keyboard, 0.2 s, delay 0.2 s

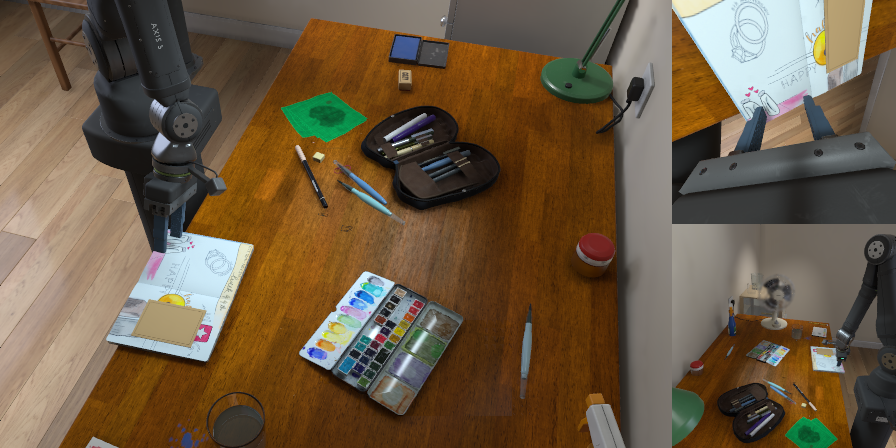R -292 849 717, -17 91 -38, -20 -41 -89, 54. Camera 903, 1 75 66, 100 -1 0

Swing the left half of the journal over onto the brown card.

> a4 f7 w19 k5 j2
